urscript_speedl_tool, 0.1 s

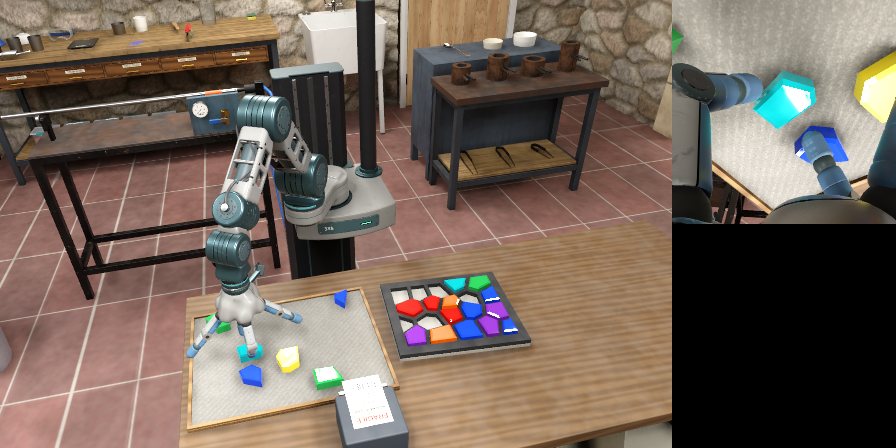R -249 871 854, 0 100 0, 38 0 -92, 54, tips 0 -37 158, 124 0 138, 0 36 158, -124 0 138. Base. Camera 1729, -3 55 83, 100 5 0

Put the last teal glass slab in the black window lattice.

speedl(in_tool([0.001, 0.001, 0.070, 0.00, 0.00, 0.00]), a=5)
rq_move(186)
set_thumb([0.000, 0.000, 0.000])
set_index([0.000, 0.000, 0.000])
set_middle([0.000, 0.000, 0.000])
set_ring([0.000, 0.000, 0.000])
set_base([0.000, 0.000, 0.00])
